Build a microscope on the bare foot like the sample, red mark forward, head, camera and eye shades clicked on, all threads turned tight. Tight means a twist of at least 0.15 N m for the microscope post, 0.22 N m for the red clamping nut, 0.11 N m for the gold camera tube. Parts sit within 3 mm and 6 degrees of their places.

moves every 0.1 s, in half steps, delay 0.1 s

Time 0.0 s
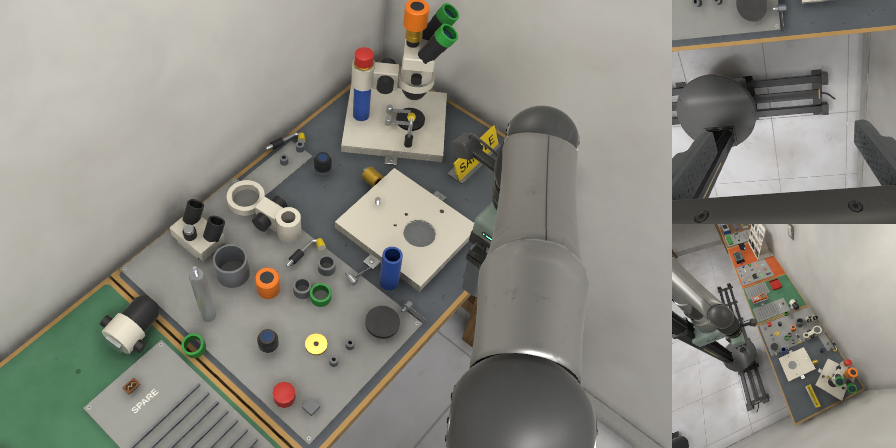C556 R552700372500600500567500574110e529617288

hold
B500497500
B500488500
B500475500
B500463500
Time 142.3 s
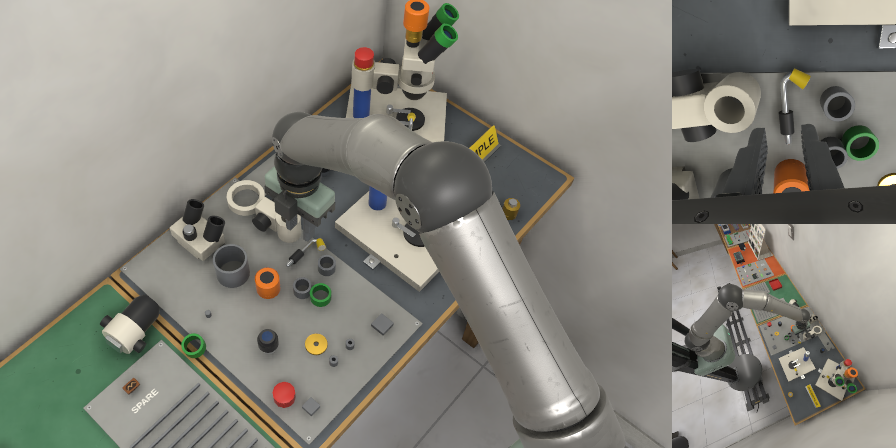C556 R484759422498600497579500439027e526648362

R500502500
hold
R498504499500500500503
R496520491
R493540483
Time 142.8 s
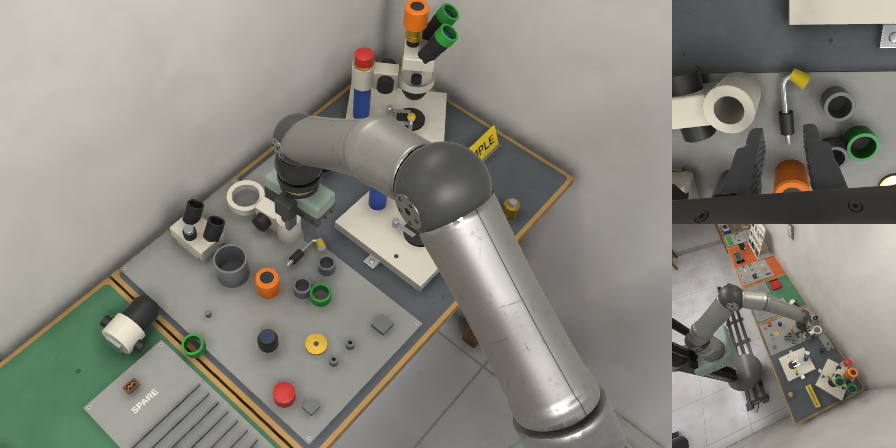C556 R484759421498600497579500439030e526648362

R492556485503498499500
R494562490
R496554494500500500500
R498536499
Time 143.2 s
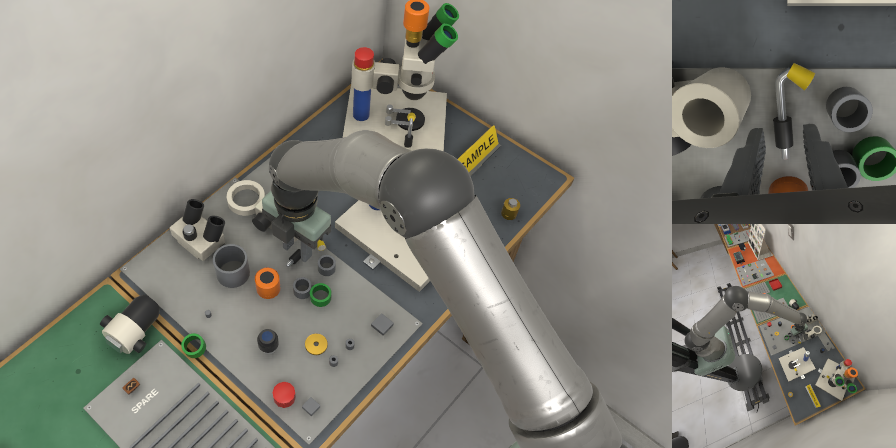C556 R482772418498600497580500440030e523653363

R499516502
hold
hold
R501500498500500500470
hold
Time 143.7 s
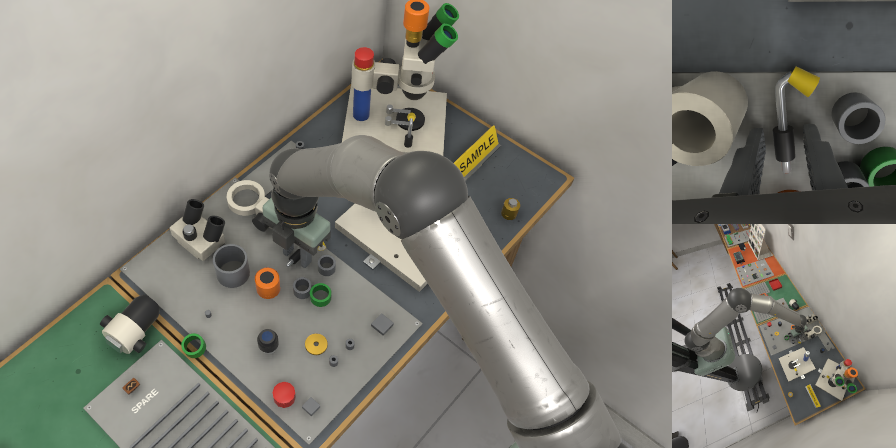C556 R482775419498600497580500439030e522656365

R500500500
hold
hold
hold
hold
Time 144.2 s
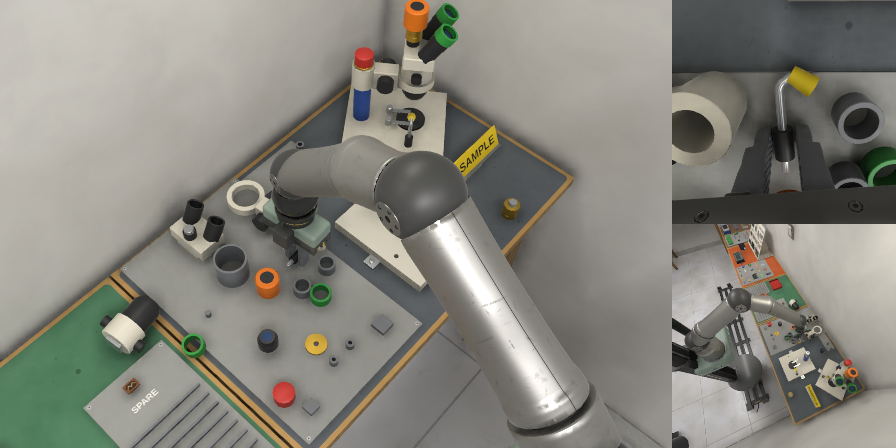C556 R482775418498600497580500439015e522656365

hold
R500496500
R501478498
R506460492
R524454474
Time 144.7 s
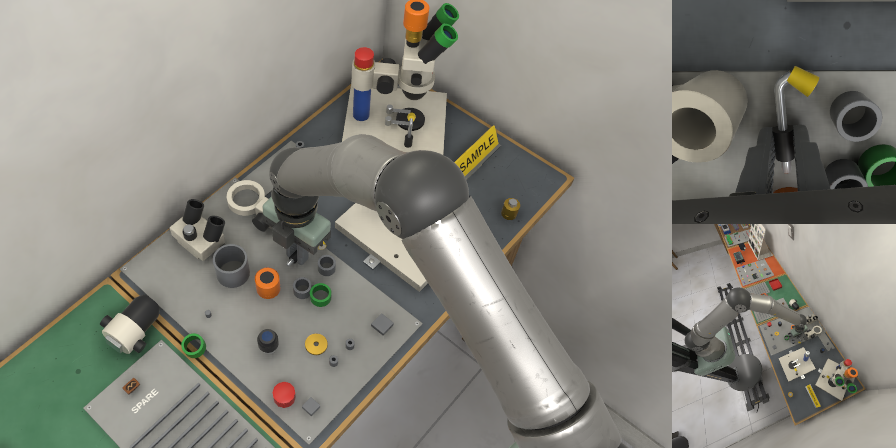C556 R482773418498600497580500439014e522654364

R543456455
R563468433
R574486421500502500500
R571512422
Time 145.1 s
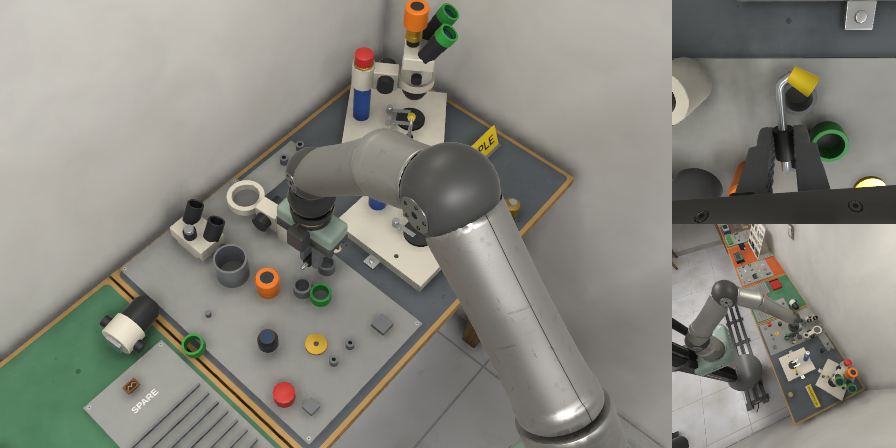C556 R491764409498600498580501439014e528642357

R561530432
R537538458e509498505
R516534481e499510515
R505522494e496510512
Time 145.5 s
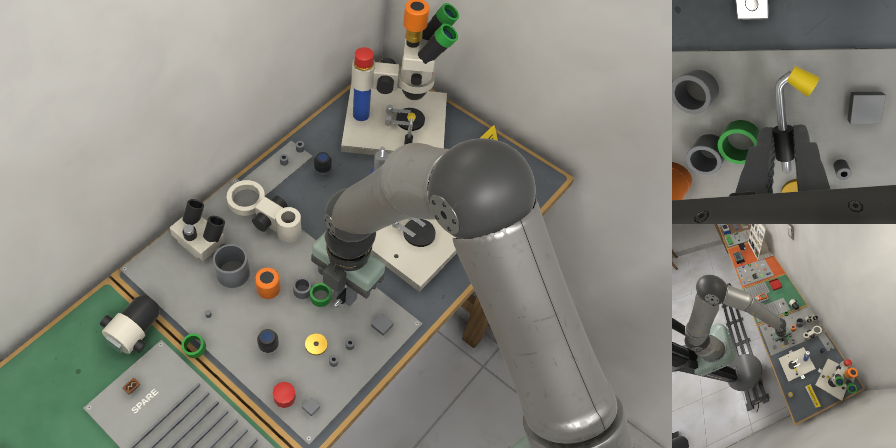C556 R504769395497600498579501439014e533636353

Re498504504
hold
R499500502
hold
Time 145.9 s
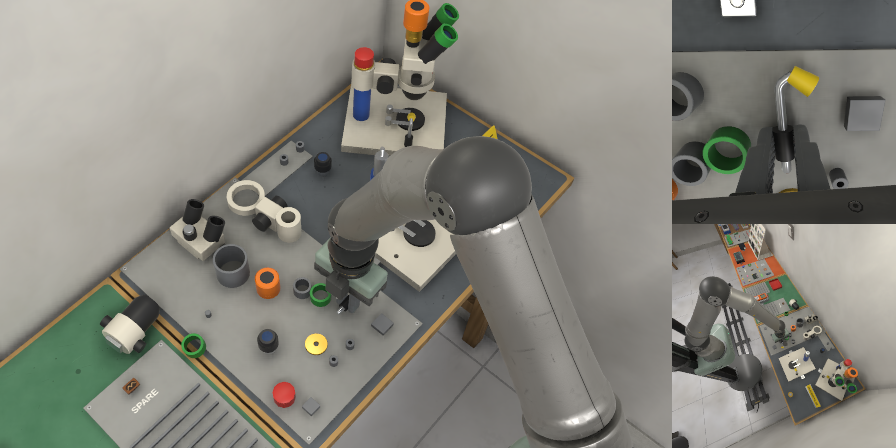C556 R504772394498600498579500439014e533637354

hold
R500502500500502500500
R500508500502502501500
R500510500502502501500
R500510500
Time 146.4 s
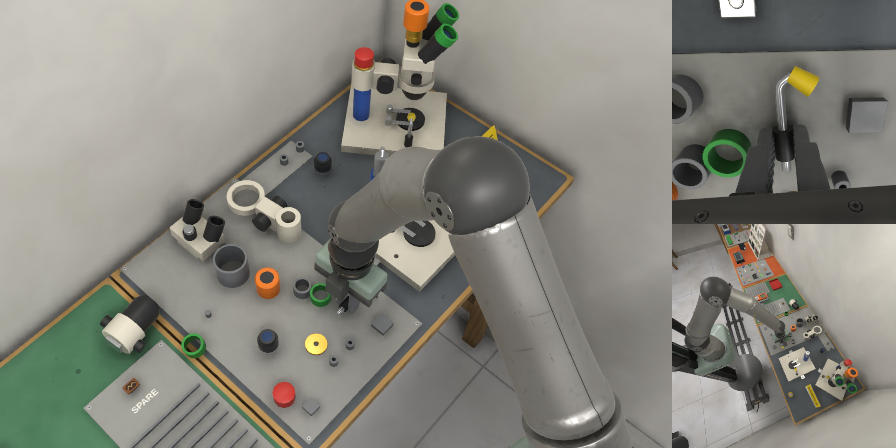C556 R504773394497600498578501438014e533638354

R500510500500502500500
R500510500
R500506500
R500504500
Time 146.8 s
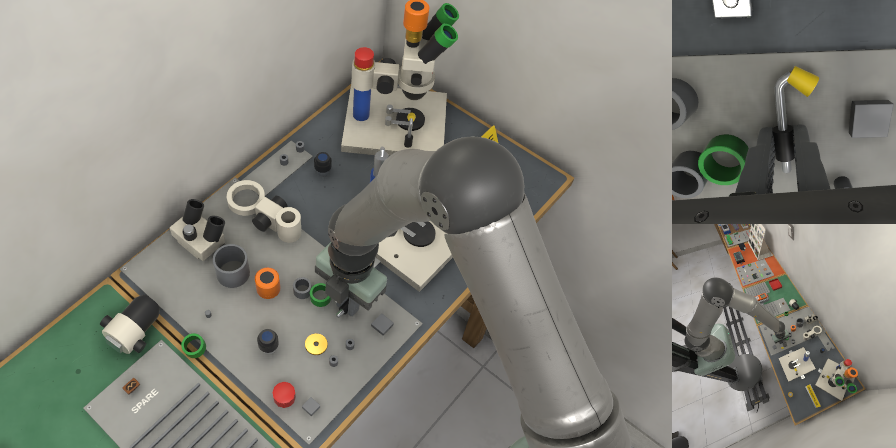C556 R504775394497600498578501437014e532639355

hold
hold
R500500500
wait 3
R500500500500500500515
hold
hold
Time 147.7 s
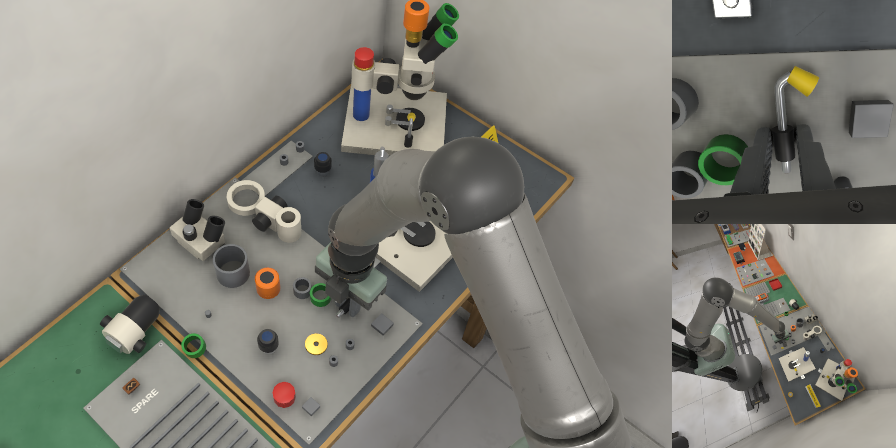C556 R504775394497600498578501437030e532639355

hold
R500494500
R504474497499500502500
R516462490492500507500
R544468475476500517500e571478516
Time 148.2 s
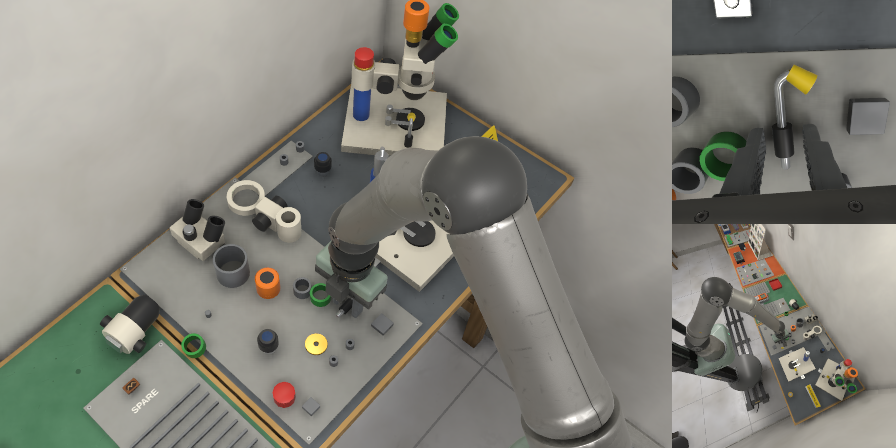C556 R504773394497600498578501437029e533637354

R564482467460498529500e595492544
R557490480452498536500e606516570
R539492506449498539500
R515492541448498541500
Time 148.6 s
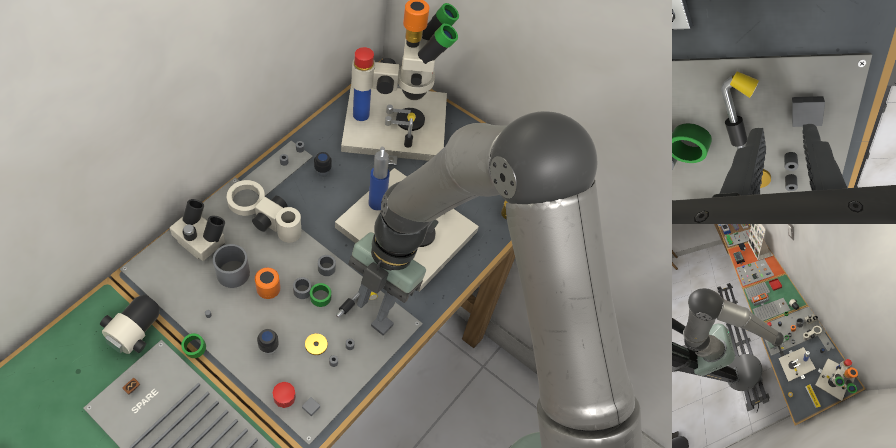C556 R515768388478594474578500437029e552636362

R496490565449500539500
R486490576453500535500
R482494567462498530500
R482506536476498521500
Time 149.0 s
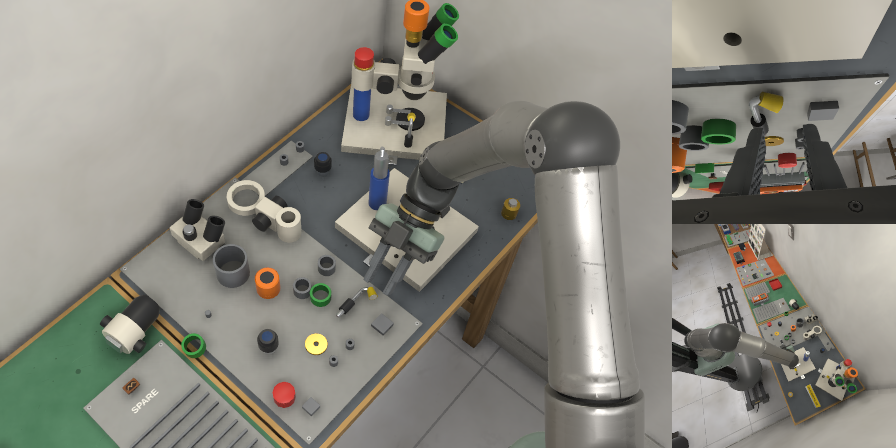C556 R516765401455569443578500438029e565655382

R483512507486500511500
R488508496
hold
hold
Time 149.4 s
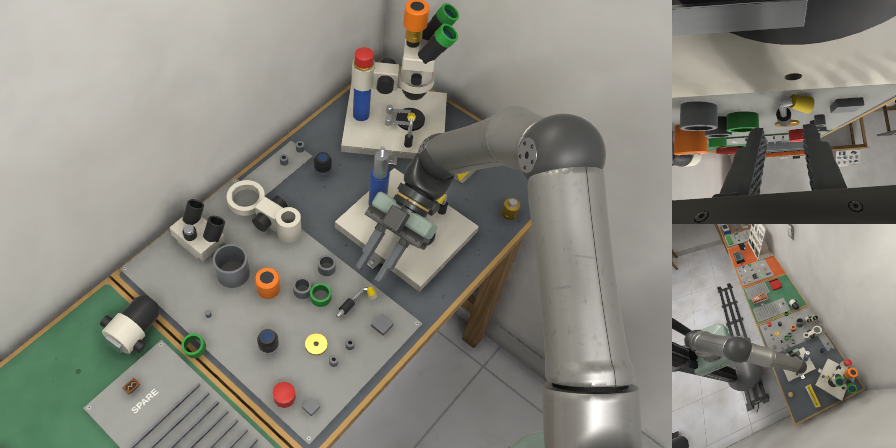C556 R513767405449556434579500439029e566666388

R488504485
R474510467502502501500
R465522453
R465530453
